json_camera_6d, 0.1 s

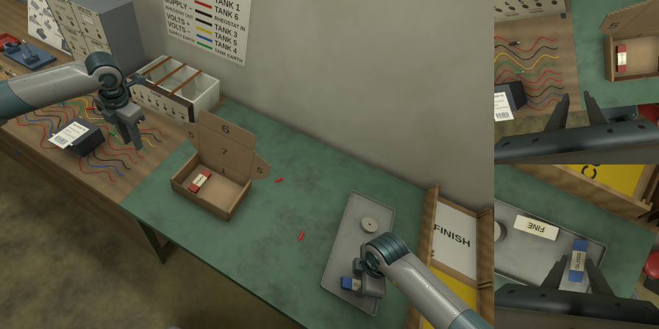R 339 362 770, 10 64 76, -24 76 -60, 48. L -365 -70 814, -10 59 80, 88 43 -21, 36. Base. Camera 1687, 10 -60 -80
{"right": {"position": [0.339, 0.362, 0.770], "rotation": [0.964, 0.122, -0.234, -0.243, 0.760, -0.603], "gripper": 0.048}, "left": {"position": [-0.365, -0.070, 0.814], "rotation": [0.472, -0.682, 0.559, 0.876, 0.433, -0.212], "gripper": 0.036}, "base": [0.000, 0.000, 0.000]}

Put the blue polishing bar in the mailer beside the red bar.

{"right": {"position": [0.340, 0.368, 0.777], "rotation": [0.965, 0.122, -0.234, -0.243, 0.760, -0.603], "gripper": 0.048}, "left": {"position": [-0.366, -0.070, 0.814], "rotation": [0.472, -0.682, 0.559, 0.876, 0.432, -0.213], "gripper": 0.036}, "base": [0.000, 0.000, 0.000]}
